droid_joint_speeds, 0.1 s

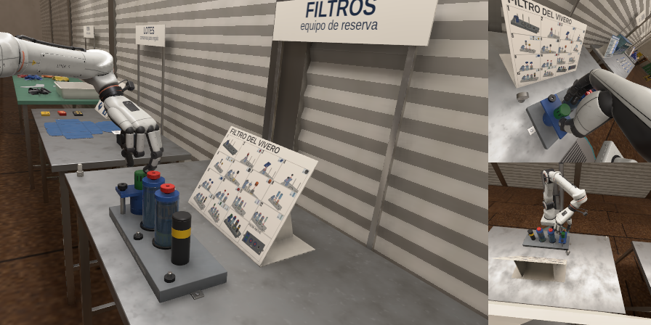R joints -41 15 81 -73 111 65, 557 256 177, 1 0 -100, 52 -85 0, 48, tips 21 31 176, 34 100 178, 8 102 178, -14 57 94, -30 55 85. Torso joints 378. Base. Camera 262 -720 507, 53 79 -29, 84 -53 9

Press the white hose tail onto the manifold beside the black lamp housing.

[-0.32, 0.15, -0.25, 0.00, 0.00, -0.15, 0.70, -0.010, -0.049, 0.020, 0.000, 0.020, 0.010, 0.010, 0.010, 0.010, 0.000, 0.000, 0.010, 0.010, 0.000, 0.010, 0.000, 0.000, 0.000, 0.00]
